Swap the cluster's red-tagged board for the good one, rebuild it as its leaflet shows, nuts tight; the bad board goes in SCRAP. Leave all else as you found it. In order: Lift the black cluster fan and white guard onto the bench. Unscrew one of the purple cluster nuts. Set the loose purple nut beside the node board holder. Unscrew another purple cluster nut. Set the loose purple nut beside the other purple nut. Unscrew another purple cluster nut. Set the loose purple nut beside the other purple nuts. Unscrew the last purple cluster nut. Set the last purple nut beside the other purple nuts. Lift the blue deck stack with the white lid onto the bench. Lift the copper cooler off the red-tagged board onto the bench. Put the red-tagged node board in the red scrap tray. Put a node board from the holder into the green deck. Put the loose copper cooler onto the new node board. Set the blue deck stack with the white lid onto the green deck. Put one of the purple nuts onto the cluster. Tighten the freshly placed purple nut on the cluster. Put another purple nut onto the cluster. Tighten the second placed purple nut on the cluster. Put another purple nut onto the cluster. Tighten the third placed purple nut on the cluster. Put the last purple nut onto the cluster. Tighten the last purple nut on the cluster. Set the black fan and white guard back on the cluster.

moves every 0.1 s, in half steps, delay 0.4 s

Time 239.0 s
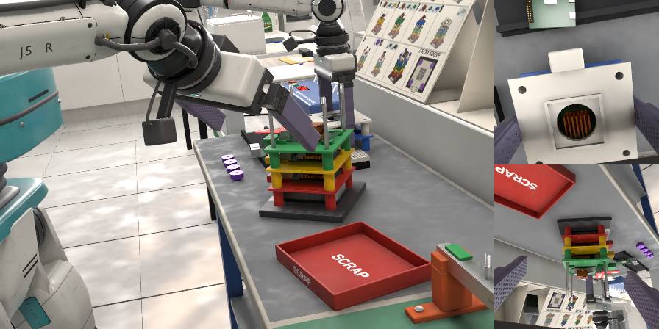C518 R502548440536561570416489553128e416505347 L540588561500600500483500599120e468505574

R497494520500492493500e510496503
R498498511
R501496504500498497500
hold
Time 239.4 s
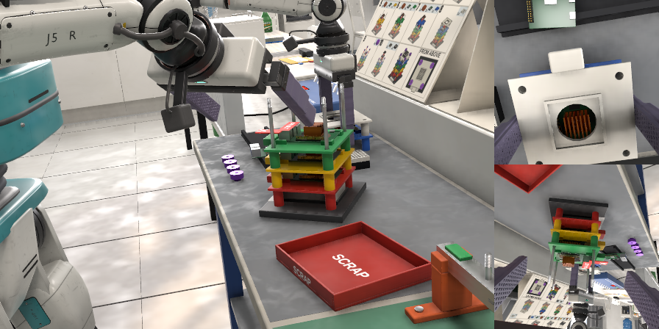C518 R501545450534558574410497544128e422503349 L540588561500600500483500599120e468505574

R499500498
hold
hold
hold
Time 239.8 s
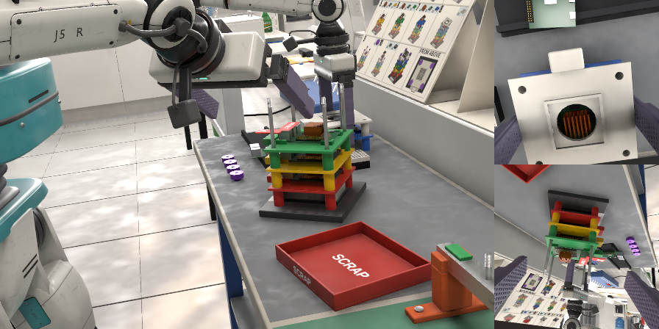C518 R501545452534557575409500541128e424502350 L540588560500600500483500599120e468505575

R500500500500500500460 L500500500500500500515
R500500500500500500460
R500500500500500500460
R500500500500500500460
R500500500500500500460
R500500500500500500460
R500500500500500500460
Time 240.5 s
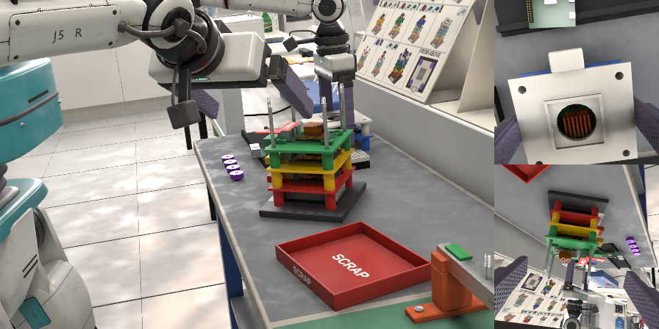C518 R501545452534557575409500541115e424502350 L540588561500600500483500598124e468505574

R500500500500500500460
R500500500500500500475
hold
R502504506 L500492500
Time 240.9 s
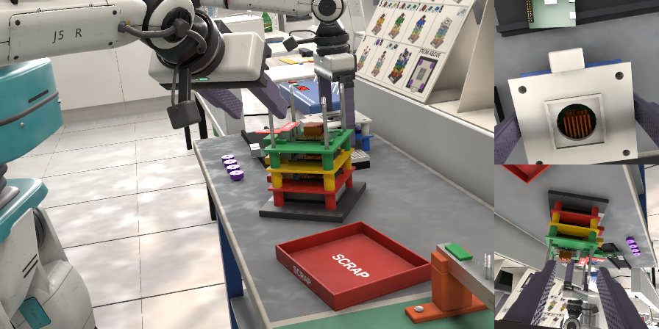C518 R501545452534557575409500541046e424503350 L540588560500600500483500599128e468505574

R506514518 L500470500
R513524530 L499444498
R518530541 L498422494
R518532541 L494408479500504500500
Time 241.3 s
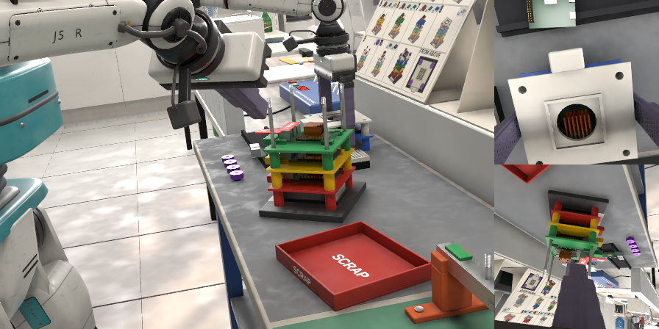C518 R501545452534557575409500541000e424503350 L540588560500600500483500599128e468505574

R515526534501500502500 L490406453500512500500
R508518521e514508509 L486412431498518501500e505456494
Re509498506 L483416420500520503500
R501500502 L479418416501520502500
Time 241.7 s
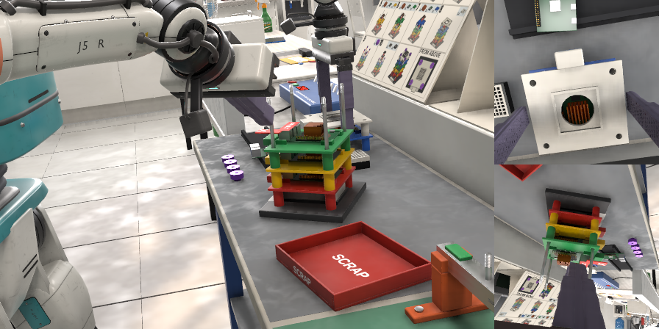C518 R504549458534557575409500541000e430505353 L540577560500600500483500598128e467500577

L480418413500522500500
L480424413498522501500
L479438406498522501500
L477458400498522501500e517472452
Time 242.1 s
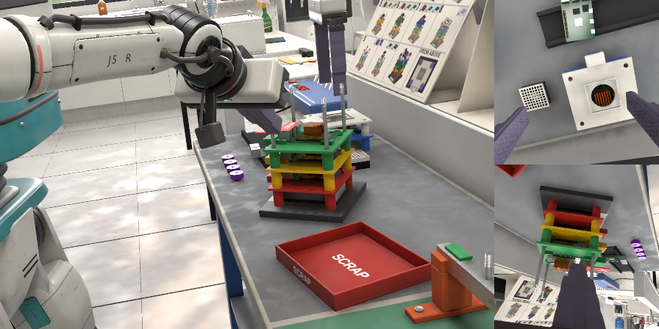C518 R506554463533557575409499541000e434507356 L537557547501600500494500600128e468491577

L477478395500522500500
L477494395500522500500
L477506395498522501500
L478510397498522501500
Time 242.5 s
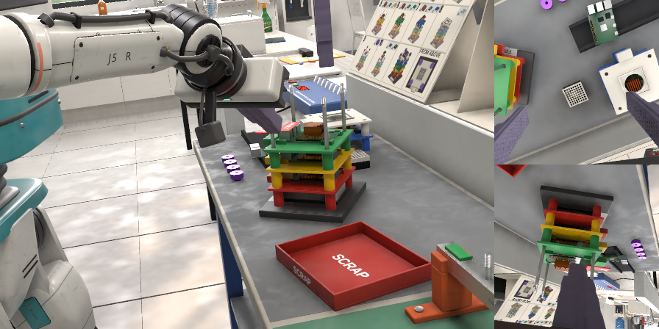C518 R506553463533557575409499541000e434507356 L532541527501600500511500599128e471484570

L477510402500520500500
R500500500 L481508414500518500500e507496440
L486504438500512500500
L491502462500508500500
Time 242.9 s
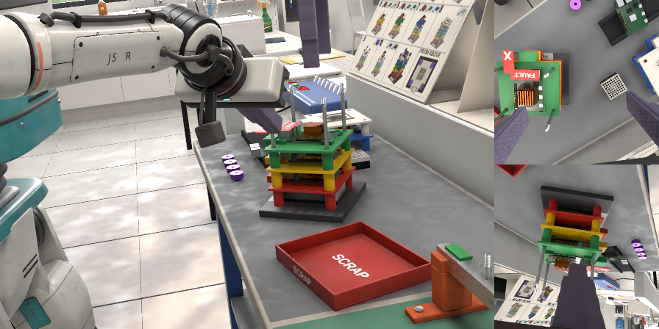C518 R506553463533557575409499541000e434507356 L527539504500600500527500596128e474482557

L497502482
hold
hold
R508512517 L500512500497500500460
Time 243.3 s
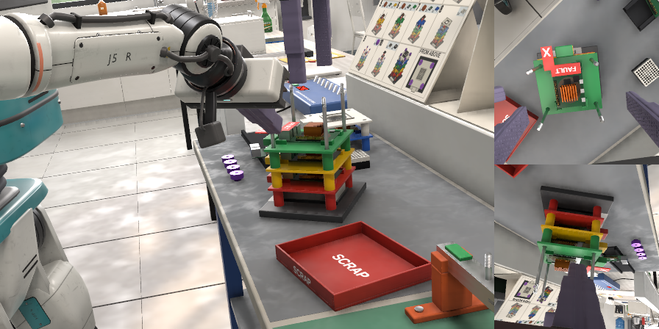C518 R506554463533557575409499541000e434507356 L522540486500600501540499592128e476482544

R514522532 L500524500497500500460
R518528541 L501538502500500500460
R517528540 L500546500500500500460
R514528535 L499550498500500500460
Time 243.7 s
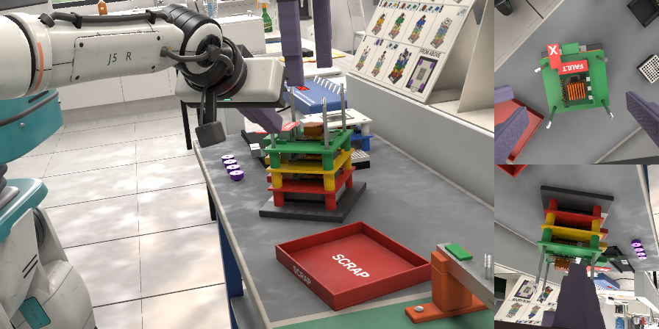C518 R506553463533557575409499541000e434507356 L522541484500600501541500591128e476482542

R513524528 L501548502500500500460
R510518520 L501548502500500500472
R507514512 L500546500
R502508506 L500534500
